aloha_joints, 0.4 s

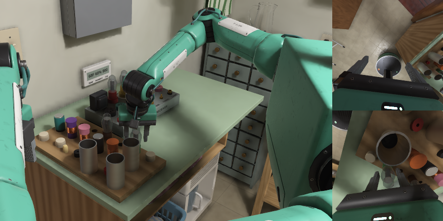R joints 93 57 -111 120 -106 82 -41, 492 -305 979, 6 -19 -98, 96 29 0, 49. L joints 92 31 -80 91 -88 101 -120, 622 135 1165, 0 0 -100, 0 -100 0, 110. Torso joints 727. Base. Camera 310 555 1572, 9 -87 -49, -99 -14 6
[1.604, 0.546, -1.397, 1.590, -1.539, 1.762, -2.092, 1.00, 1.617, 0.990, -1.930, 2.094, -1.856, 1.433, -0.715, 0.44, 0.727, 0.000, 0.000, 0.000]

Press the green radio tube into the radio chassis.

[1.604, 0.545, -1.397, 1.589, -1.539, 1.762, -2.092, 1.00, 1.616, 0.990, -1.930, 2.093, -1.855, 1.433, -0.717, 0.00, 0.727, 0.000, 0.000, 0.000]
